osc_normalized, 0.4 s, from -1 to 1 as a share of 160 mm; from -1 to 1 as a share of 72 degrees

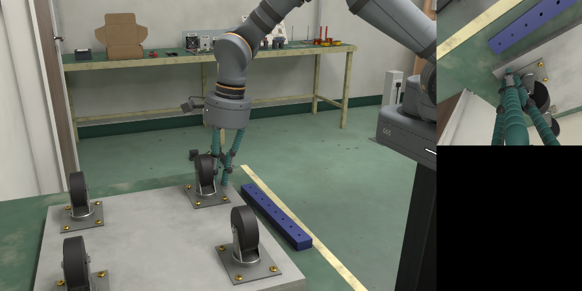R 535 -118 827, 15 -4 -99, -24 97 -8, 20. Base. Camera 754 652 1215, -26 -90 -36, -96 29 -2

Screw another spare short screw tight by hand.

[-0.006, -0.022, 0.003, 0.002, -0.001, 0.358, 0.69, 0.000, 0.000, 0.000]
